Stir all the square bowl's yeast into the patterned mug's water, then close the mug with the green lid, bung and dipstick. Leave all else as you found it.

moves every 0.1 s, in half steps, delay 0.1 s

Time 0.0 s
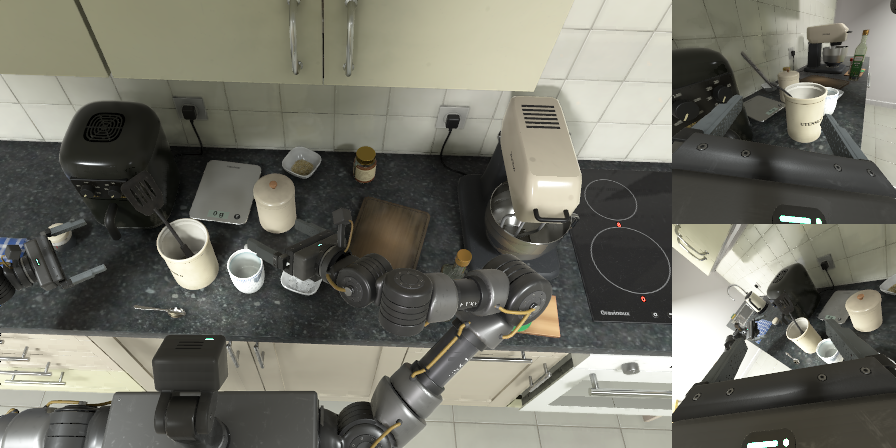C557 R476703376425529559565542563110e584704349 L367754399585507552548530418110e297767300

hold
R500494500 L500494500
R500482500e500482500 L500482500e500482500
R500466500e500466500 L500464500e500464500
R500450498e500452500 L500450500e500452500
R502444498e498450498 L500444498e500450502
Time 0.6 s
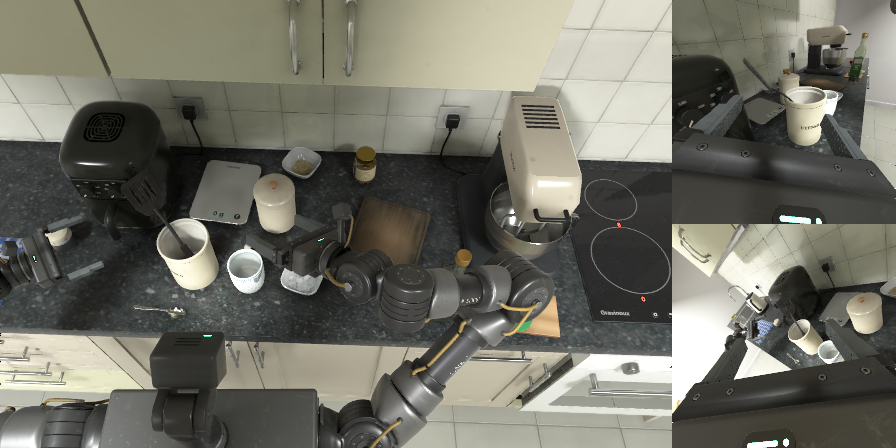C557 R476697376425529559565542563110e584698349 L367748399585507552548530418110e297761300

R500444500e498450498 L500446500e500450502
R500454500e500456500 L500454500e500454500
R500458500e500456500 L500458500e500456500
R500456500e500456500 L500456500e500456500
R500458500e500456500 L502456500e500456500
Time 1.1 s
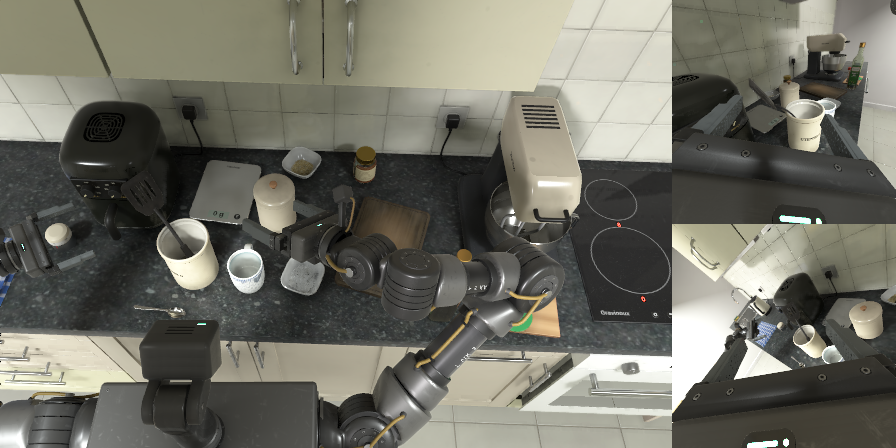C557 R476685376425529559565542563110e584686348 L367736399585507552548530418110e297750301

R500466500e502460502 L500466500e502462498
R500482500e504474502 L500480500e502474498
hold
hold
hold
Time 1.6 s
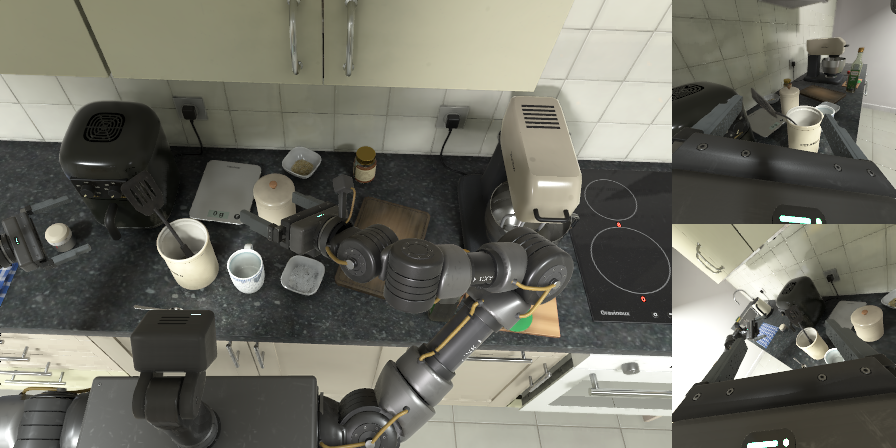C557 R476681376425529559565542563110e584681349 L367731399585507552548530418110e297744300

hold
hold
R484506518496506496495
R466514542492512494487
R445526567488518490500e422452541
R435534585488522488491e412444535
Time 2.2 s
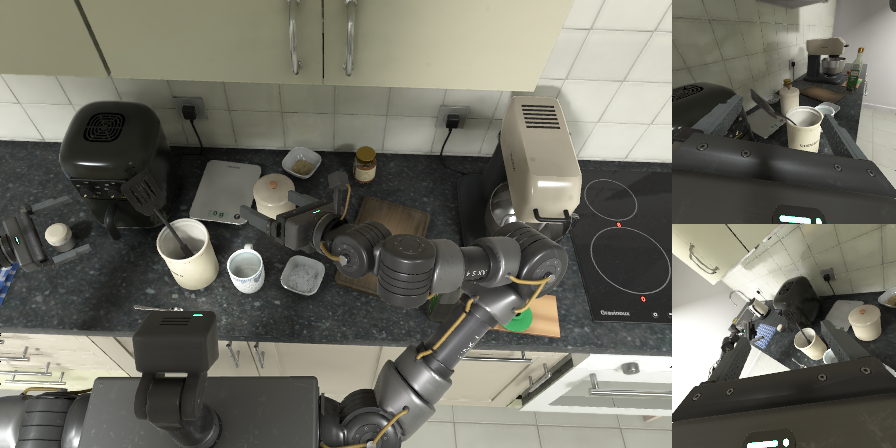C557 R473682381428533561569542559097e576676354 L368731399585507552548531418110e297744300

R437544595490526488500e408442527
R447548597494528488490e406456531 L500500498
R459554600500528490500e410468531
R467558602504530490491e412478533
R475566604510528490500e416496537
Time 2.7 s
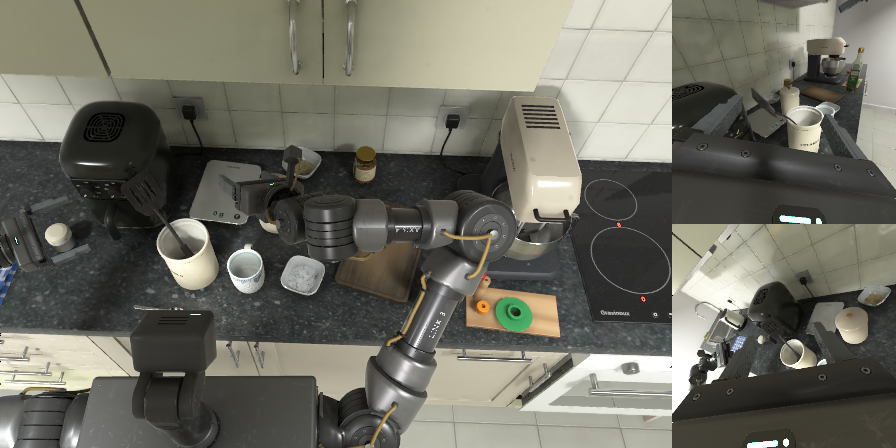C557 R460692402444543571583538541078e558667360 L367731399585507552548530418110e297745300

R479570602512528490492
R483572600514524492500
R487572596516522494491
R489576594518518496500
R491580592520516496492
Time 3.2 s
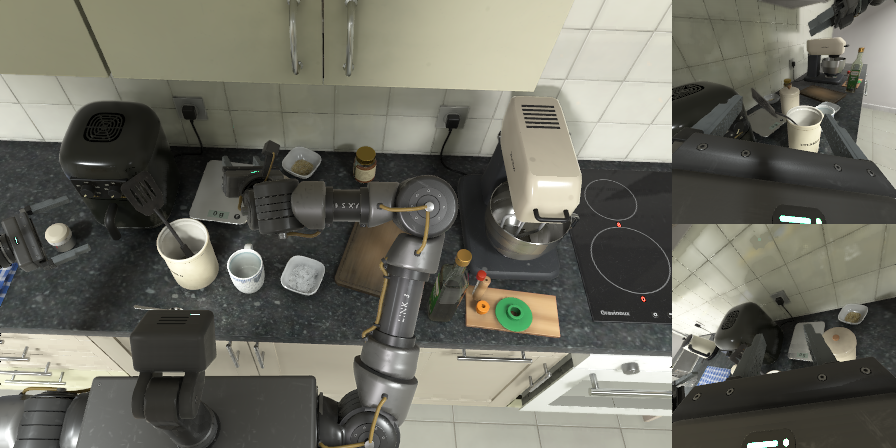C557 R454709426464539585592529526052e539672371 L367731399585507552548530418110e297745300

R491582590522512496500e462574548
R493582588522510496492e476578542
R499582588520506496500e496576534
R509582588518500494495e514570526
R521578590514494490500e528552514
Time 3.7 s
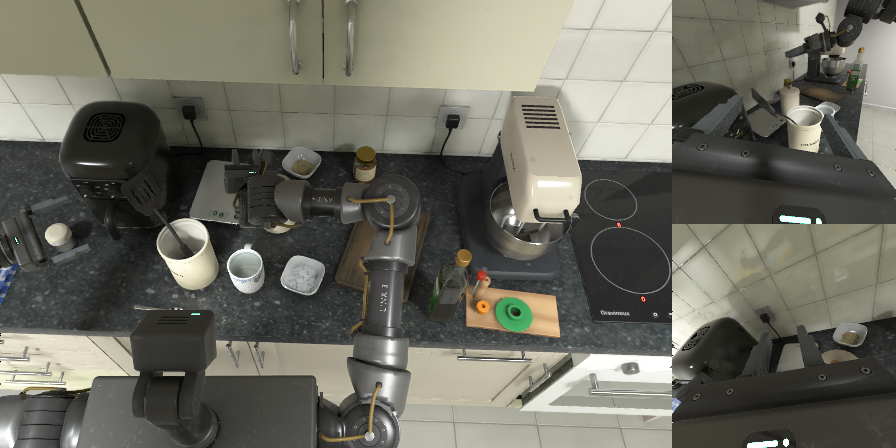C557 R452728448474525593596521521036e531689382 L367731399585507552548530418110e297745300

R533572592510488486500e532536506
R545564592508480484500e532524502
R551556591504472480500e542534502
R557548583502468478500e552546501
R561544577500466478500e554562503
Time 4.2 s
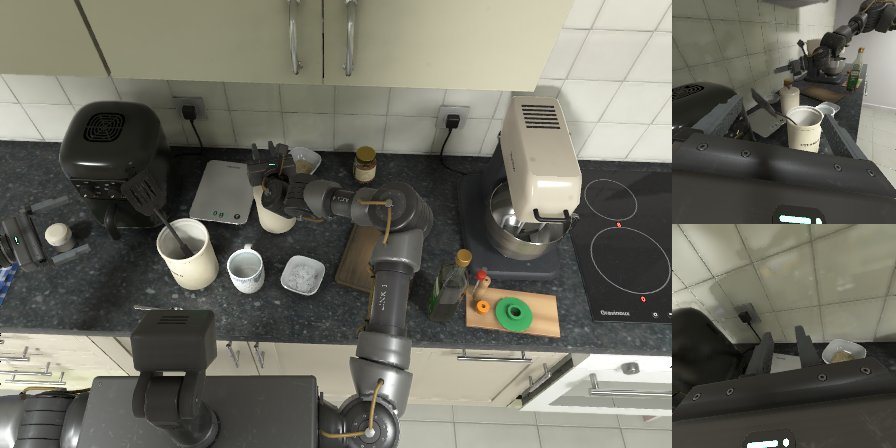C557 R461746473465522591594506535031e540701384 L367731399585507552548530418110e297744300

R561546569498464478500e544562502
R557548559496464476500e530556502
R552554545498464474500e514550504
R546562532500466474500
R540578518500466474500e498556506
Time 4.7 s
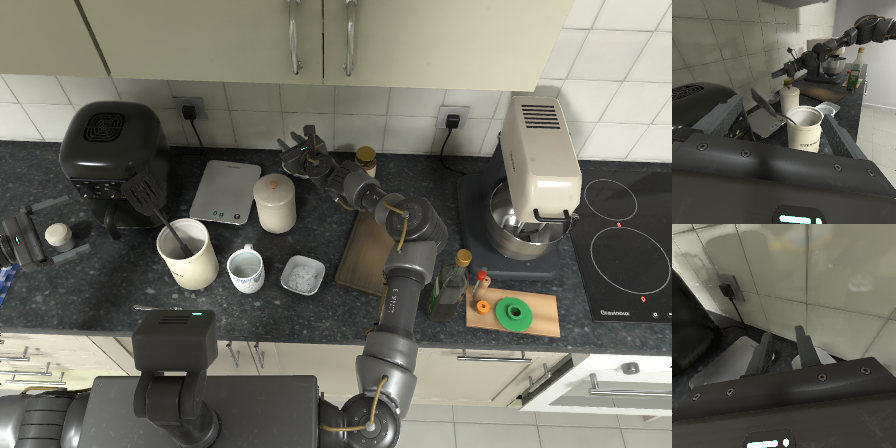C557 R473757486447532579581491558031e546712385 L367731399585507552548530418110e297745300

R532586506500468474500
R524600488500470476500
R514602474502472476500e496556502 Le500500502
R506590470502476480500
R502566474504484486500
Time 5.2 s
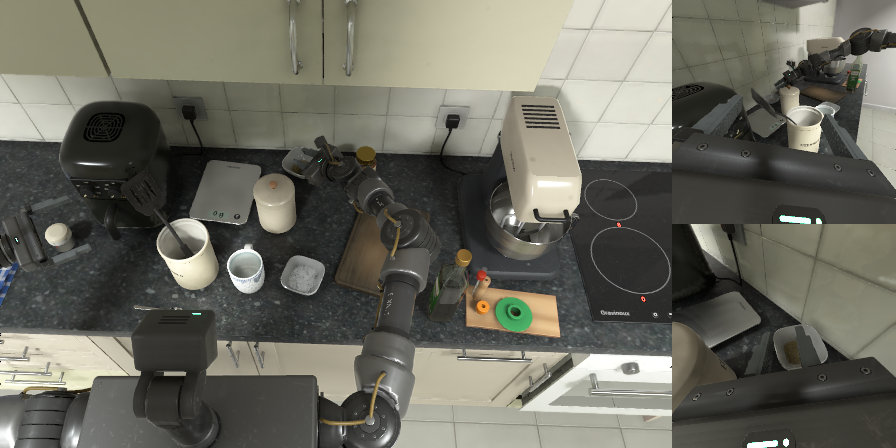C557 R480779486436544563559475577031e544725386 L367731399585507552548530418110e297745300

R500536484502492492500
hold
hold
hold
hold
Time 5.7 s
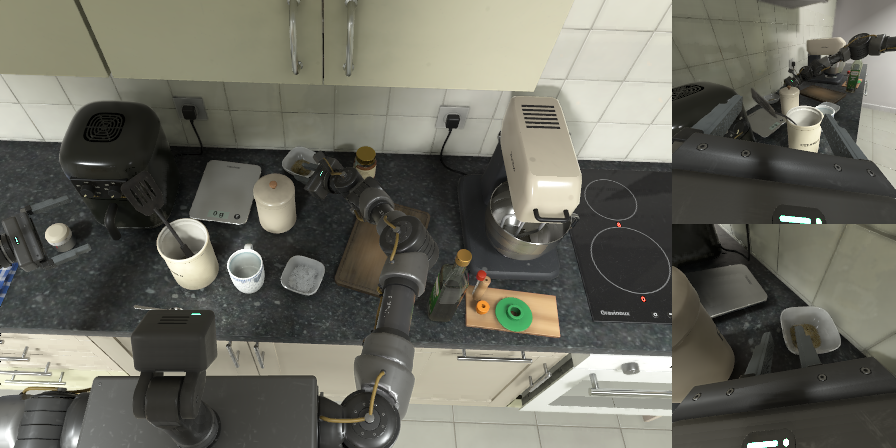C557 R480788483435548559551470581031e544729386 L367731399585507552548530418110e297745300

R496506506500498500500
R490516510500494500500
R480530518500492500500
R476536522500492500500
R472538524
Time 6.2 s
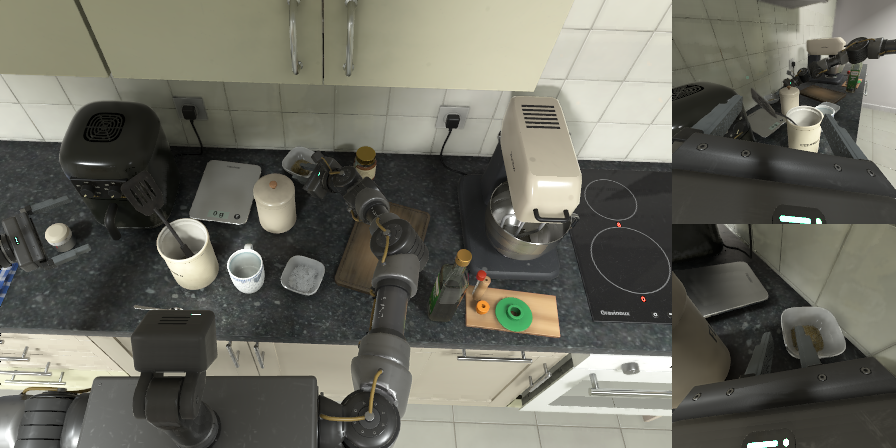C557 R477793486432548556547470583031e536736387 L367731399585507552548530418110e297745300

R474532522
R480522516
R486512510
hold
hold
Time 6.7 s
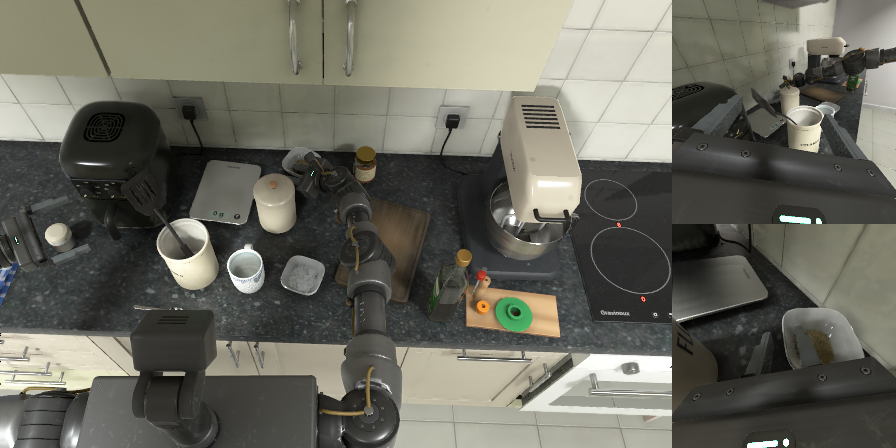C557 R473798489432548555547470583031e523746387 L367731399585507552548530418110e297745300

hold
R500500500500498500469
R500502500
hold
hold
hold
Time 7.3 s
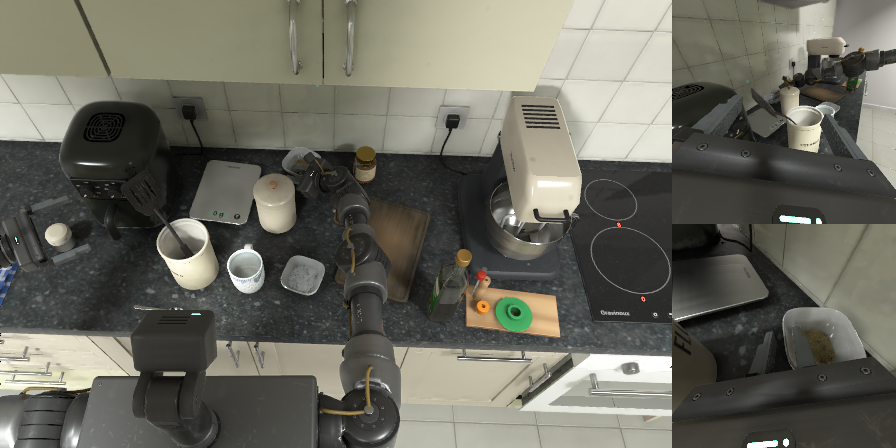C557 R473798490431548555546470584017e521748386 L367731399585507552548530418110e297745300

hold
hold
hold
hold
hold
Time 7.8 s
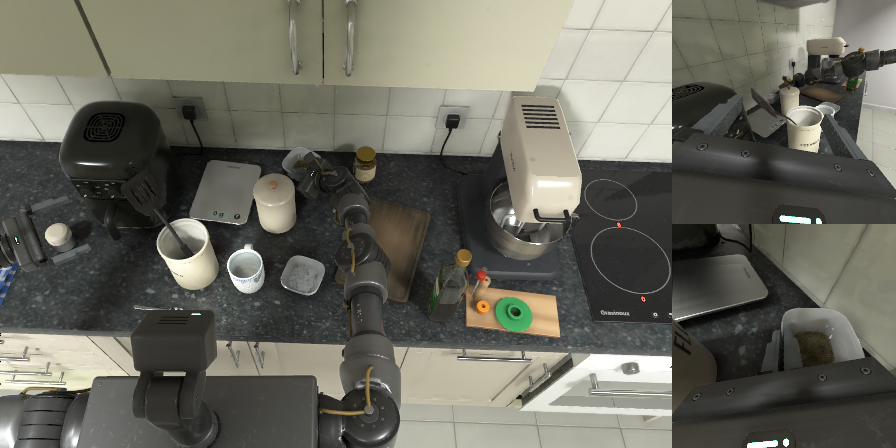C557 R473798490432548555546470584004e521747386 L367731399585507552548530418110e297745300

R502488500
R502472502500502502500
R508446504500504500500
R512426504500506498500
R518402506498512494500
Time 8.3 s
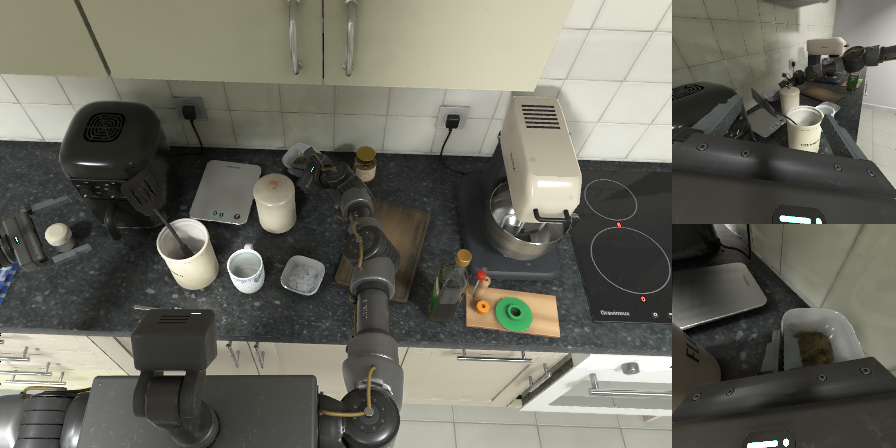C557 R474790490433548556548470583004e529738388 L367731400585507552548530418110e297745300

R520392502496516494500
R516390488494518496500
R508394472490520500500
R496402450488522504500
R487414432486522506500
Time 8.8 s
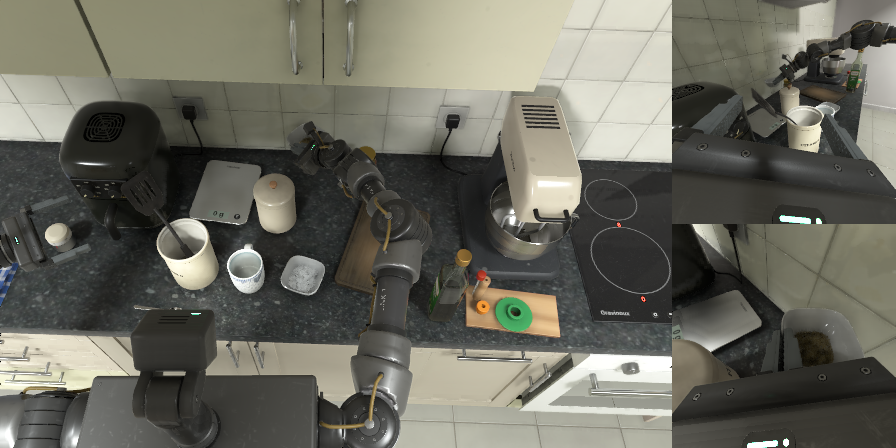C557 R477765486443553563560475576004e541711386 L367731399585507552548530418110e297745300

R477428416486520508500
R471442406484518508500
R467454400482516508500e524432472
R467464396482514506500e512434474
R465474394480512502500
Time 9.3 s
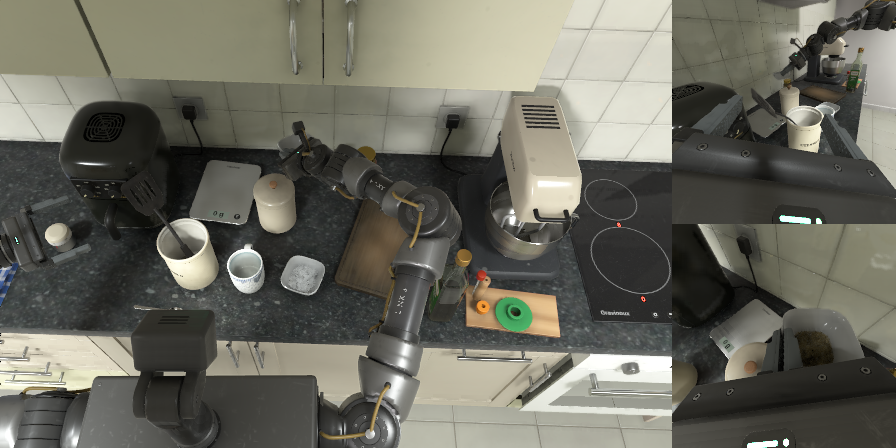C557 R470751464450558564573488567004e550692379 L367731399585507552548530418110e297745300

R463484390480510498500
R461492388478508496500
R459500390478506494500
R455502392478508494500e458450488
R449502393480510496500e446448487
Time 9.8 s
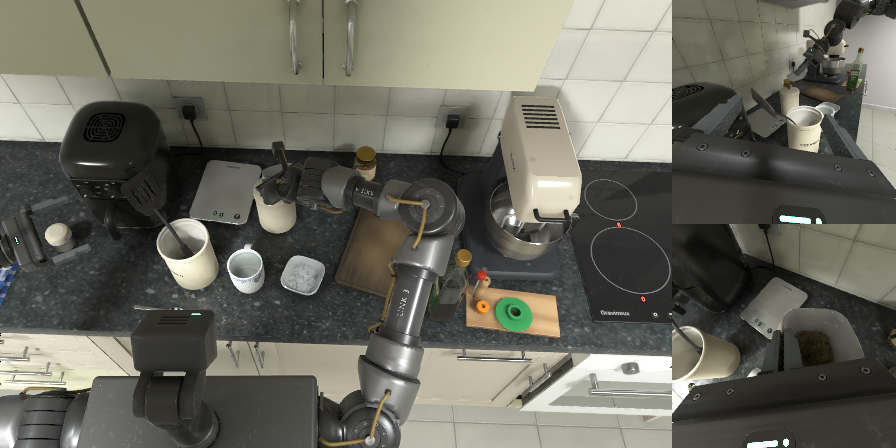C557 R462748437457570557578497563004e546680374 L367731399585507552548530418110e297745300

R443500395480514498500e434450489
R437502397480516502500e428458491
R435506399480516504500e424466491
R435516401480514506500e424474493
R439524403480512506500
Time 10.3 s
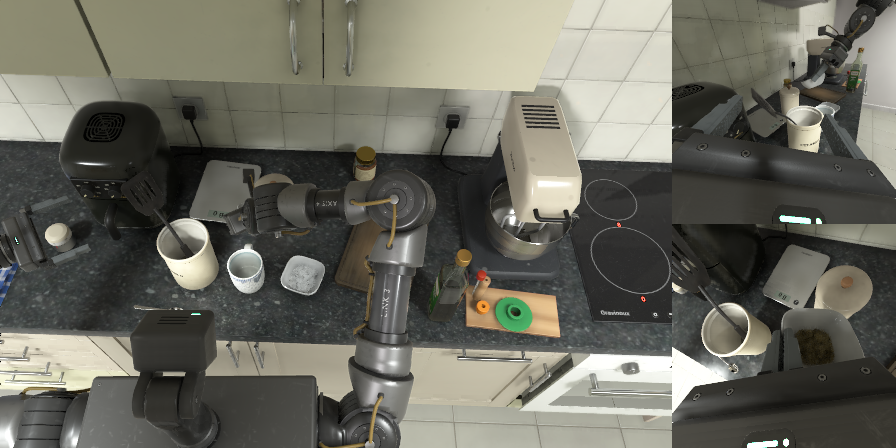C557 R449749415462577551585506553004e533671372 L367731399585507552548530418110e297745300

R443534401480510508500
R449542401480508508500
R453546406480506508500
R463540422484504506500
R473530444488502506500
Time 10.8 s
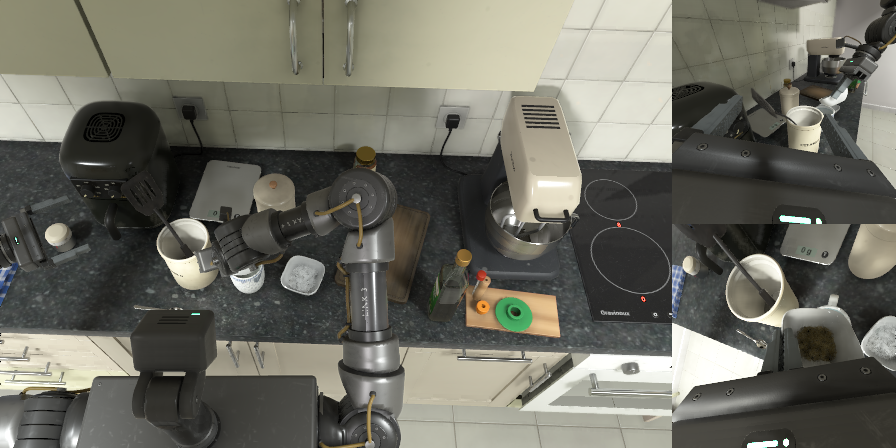C557 R435759390461583540588520544004e515671373 L367731399585507552548530418110e297745300

R484516468
Re490498498
hold
hold
hold
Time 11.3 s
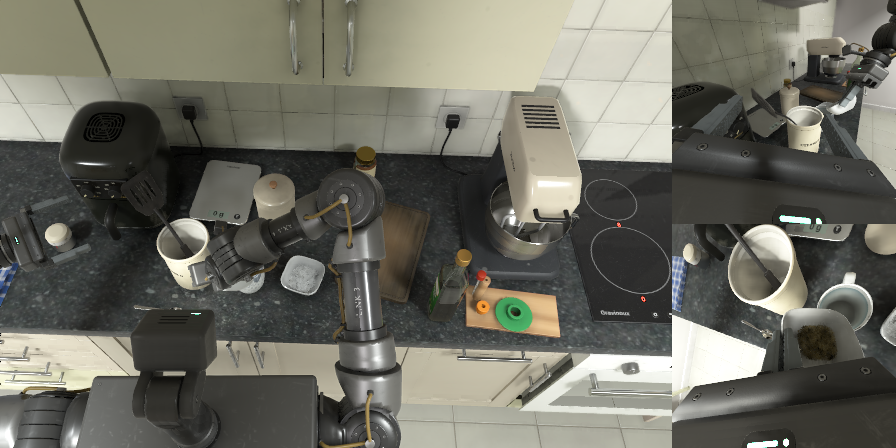C557 R433761386459583538587523543004e512672373 L367731399585507552548530418110e297744300

hold
hold
hold
hold
hold
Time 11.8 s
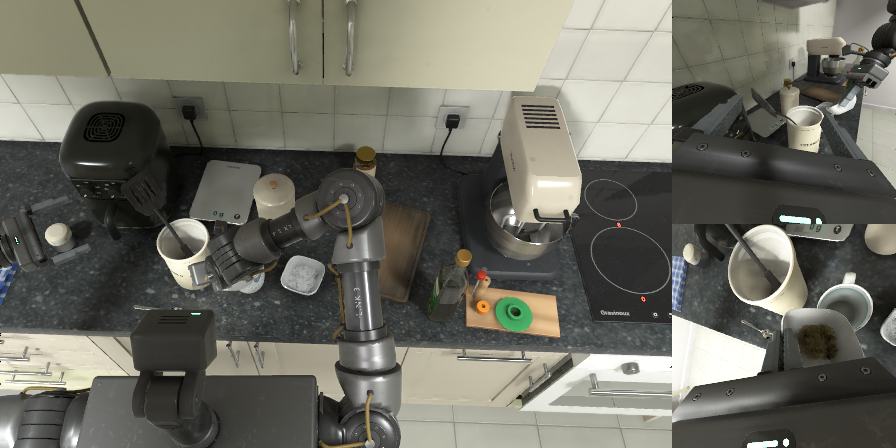C557 R433761386459583538587523543004e512672373 L367731399585507552548530418110e297745300

hold
hold
hold
hold
hold
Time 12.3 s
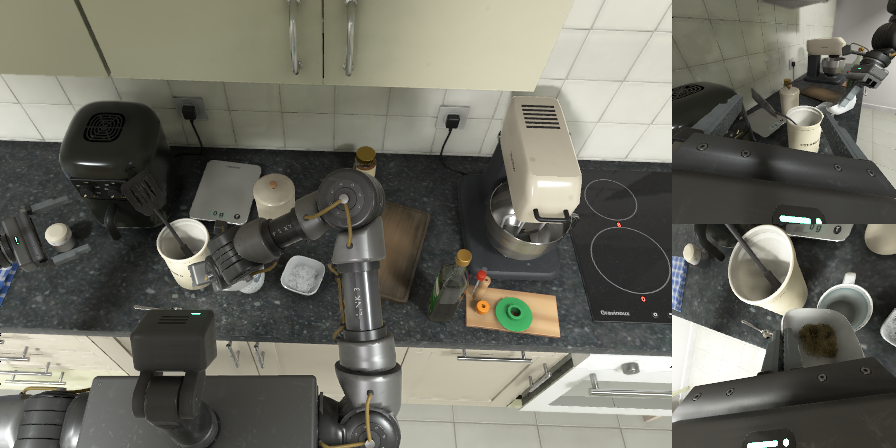C557 R433761386459583538587523543004e512672373 L367731399585507552548530418110e297745300

hold
hold
hold
hold
R500498502498506500500
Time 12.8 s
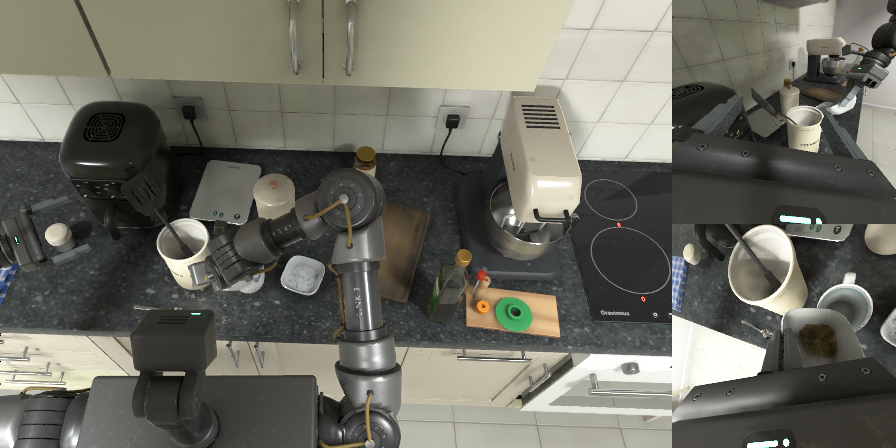C557 R433761386459583538587523543004e512672373 L367731399585507552548530418110e297745300

R498498508494510502500
R496496516490518506500
R496494524486526508500
R496492528484532510500
R496490530482534512500
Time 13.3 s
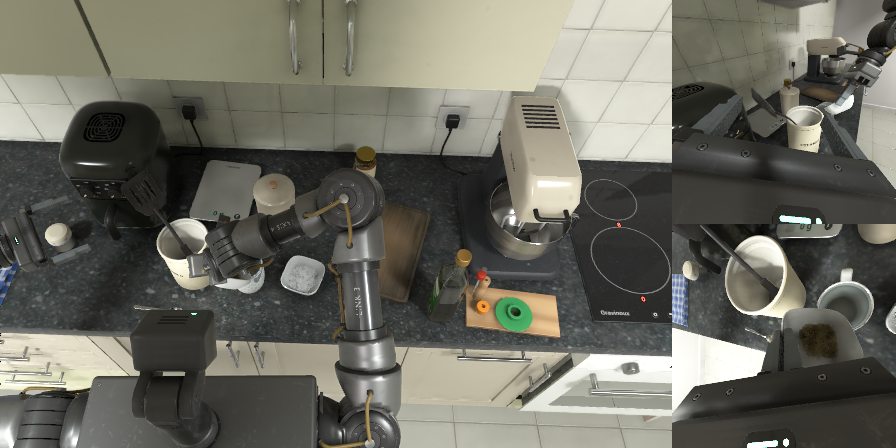C557 R432760390462585537592530526004e512673374 L367731399585507552548530418110e297744300

R496490530482534512500
R498490530482534512500
R502494530484536514500
R504494532486536516500
R508494532486534516500e516510506
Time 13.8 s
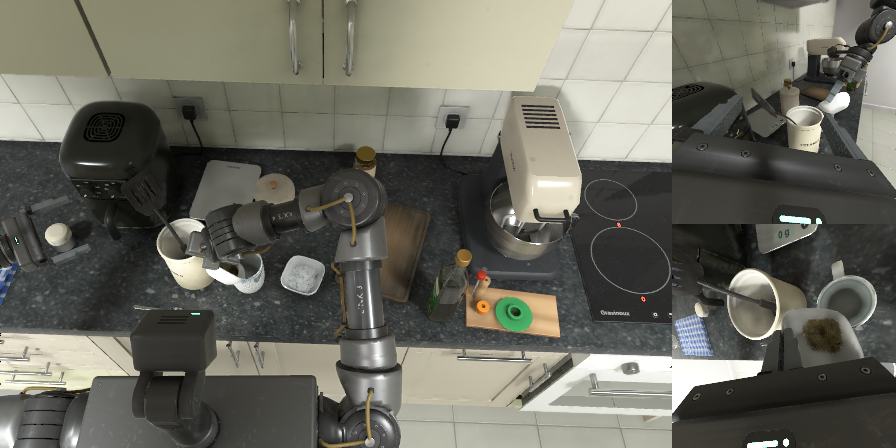C557 R431759398462586535590543493004e514676376 L367731399585507552548530418110e297745300

R510492530488534516500e518508504
R512492526488532516500e520508504
R512494524490532518500e524512506
R514494524490530518500
R518494522490530518500
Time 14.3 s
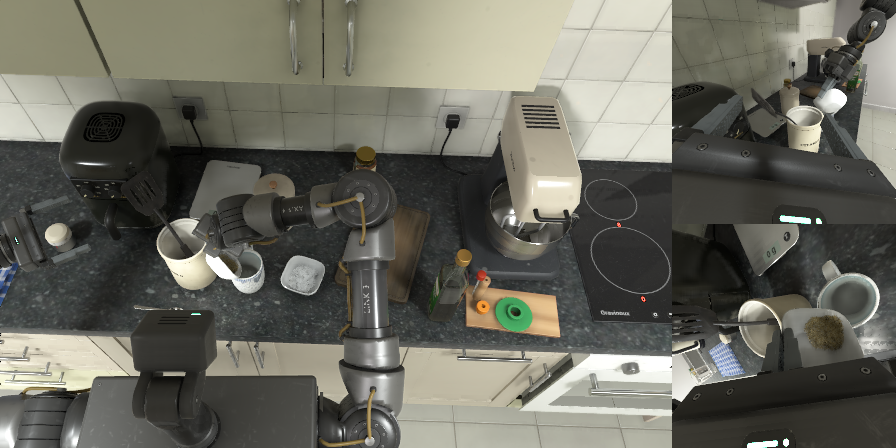C557 R434757405460584537577553465004e520679378 L367731399585507552548530418110e297745300

R518492520492528518500
R520494518492526520500
R520496514494524520500
R522496514494524520500
R522496512494522520500
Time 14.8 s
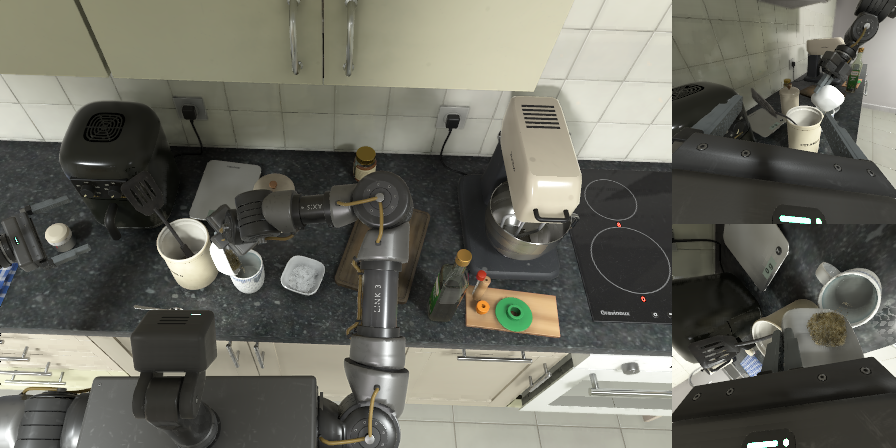C557 R438756409456579542558561446004e528682379 L367731399585507552548530418110e297745300

R522496510494522520500
R522496508496520522500
R524496508498520522500
R526498506498518524500
R526498504498518524500e548520498
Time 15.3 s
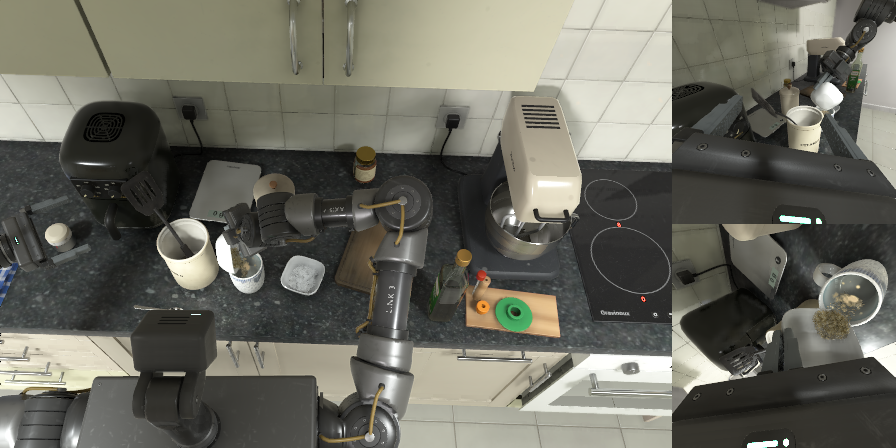C557 R444755411449572547536567435004e539688380 L367731399585507552548530418110e297745300

R526498502500516524500
R526500502500516526500
R528502500500516528500
R530500498500516530500
R530502498502514530500
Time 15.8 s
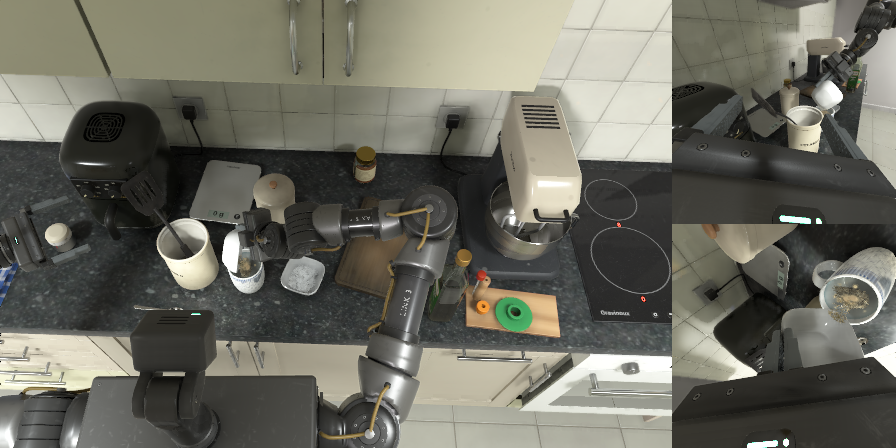C557 R450755412442560555511572432004e551696379 L367731399585507552548530418110e297745300

R528502496502512528500
R522502498502508522500
R514500498502506516500
R508500498
hold
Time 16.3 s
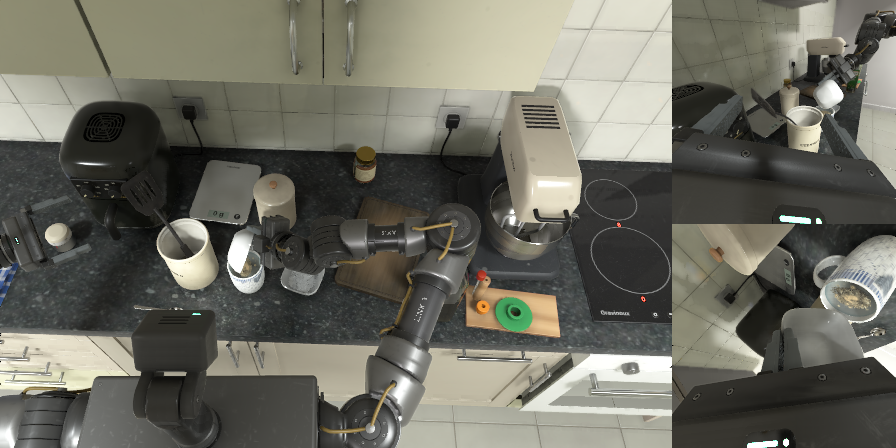C557 R455756411437549560494574433004e561706378 L367731399585507552548530418110e297745300

hold
hold
hold
R504492512504498496500
R508480526508494490500
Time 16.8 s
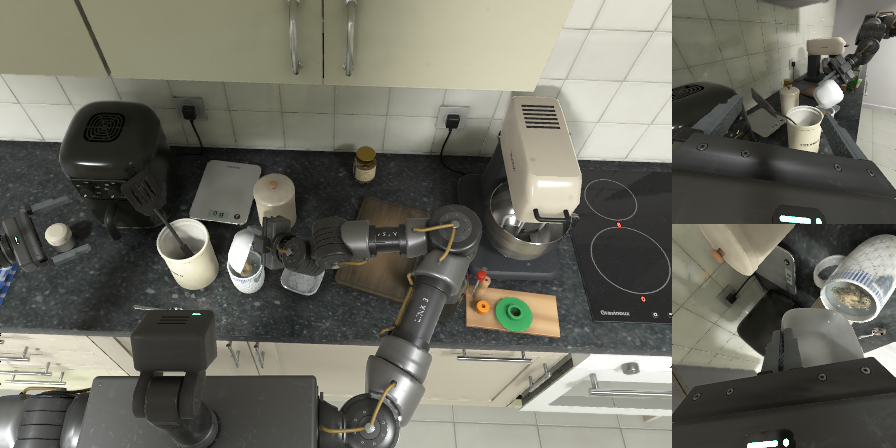C557 R456756412437549560495574433004e562706377 L367731399585507552548530418110e297745300

R516466546514490480500e504462488
R521456560518486474500
R525452568520484470500
R525456570520484470500
R525458570522484470500
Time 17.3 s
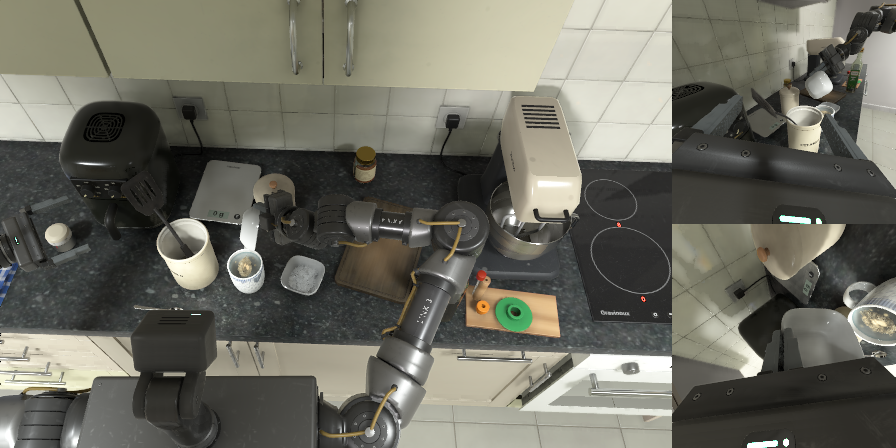C557 R460746426441553560518582445004e563698375 L367731399585507552548530418110e297745300

R525462570524482472500
R525466570524480472500e498478494
R525470570522480474500
R523474570524480474500
R521484566524478476500
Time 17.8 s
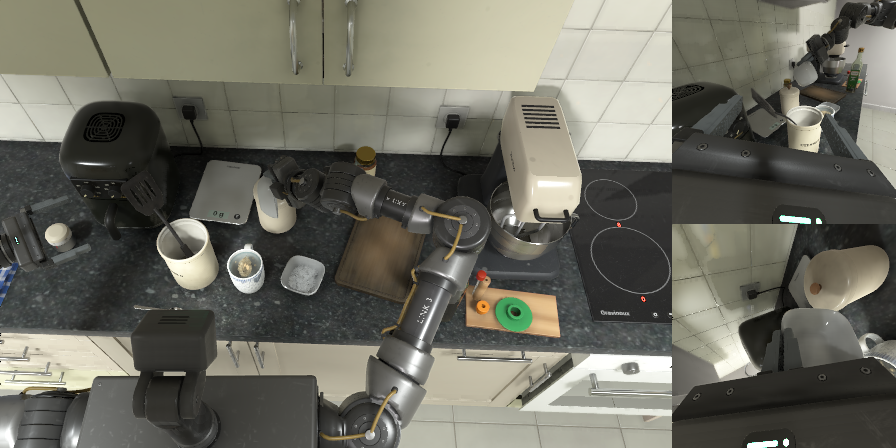C557 R466738443443555561545583467004e562693374 L367731399585507552548530418110e297745300

R519490564524478476500
R517498560524478476500
R513504554524478476500
R512512550524476476500
R510518546524476476500
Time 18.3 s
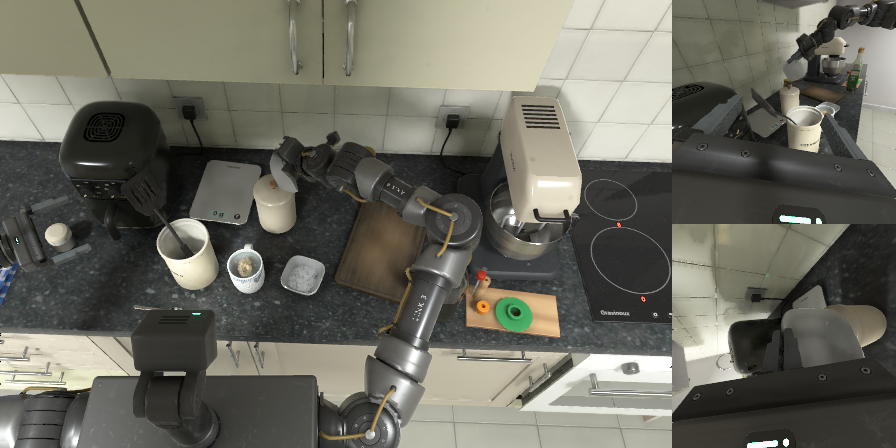C557 R470738457443554561564577491004e559694375 L367731399585507552548530418110e297745300

R510524544524476478500e484508510
R508528540526476478500
R508532538526476478500
R508534534524478476500
R508538534524478476500
